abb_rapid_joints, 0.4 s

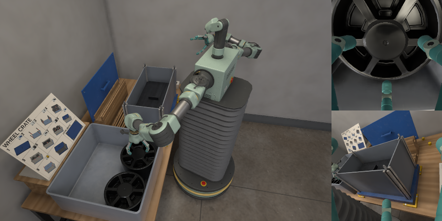R joints 123 124 -112 119 -50 61 -113, 333 -412 1125, 70 70 -13, 27 -43 -86, 142, tips 0 -82 146, 71 41 146, -71 41 146. L joints 102 93 -128 117 -126 79 -45, 287 495 837, 0 1 -100, 64 -76 0, 99, tips 0 58 147, 49 -28 147, -50 -29 147. Torso joints 382. Base. Camera -289 1093 1892, 38 -63 -68, -86 -50 -3
T_ROB_R: MoveAbsJ [122.7,123.6,-112.3,119.0,-50.0,60.6,-112.8], vmax, fine, tool0;
T_ROB_R: g_MoveTo 142.1;
T_ROB_R: Set_thumb [0.0,-81.7,146.4];
T_ROB_R: Set_index [71.4,41.4,146.4];
T_ROB_R: Set_middle [-71.1,40.8,146.2];
T_ROB_L: MoveAbsJ [101.5,93.2,-127.9,117.3,-126.3,79.4,-45.3], vmax, fine, tool0;
T_ROB_L: g_MoveTo 98.9;
T_ROB_L: Set_thumb [0.0,57.7,146.7];
T_ROB_L: Set_index [49.4,-28.4,147.0];
T_ROB_L: Set_middle [-50.1,-28.6,146.7];
Set_torso [381.8];
Set_base [0.0,0.0,0.0];

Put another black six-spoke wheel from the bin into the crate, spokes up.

T_ROB_R: Set_thumb [0.0,-82.5,146.9];
T_ROB_R: Set_index [71.3,41.3,146.5];
T_ROB_R: Set_middle [-71.1,40.7,146.3];
T_ROB_L: MoveAbsJ [95.9,88.3,-132.5,112.4,-123.4,66.1,-38.7], vmax, fine, tool0;
T_ROB_L: g_MoveTo 100.0;
T_ROB_L: Set_thumb [0.0,57.8,146.7];
T_ROB_L: Set_index [49.7,-28.5,147.0];
T_ROB_L: Set_middle [-50.3,-28.7,146.7];
Set_base [0.1,-0.2,0.0];
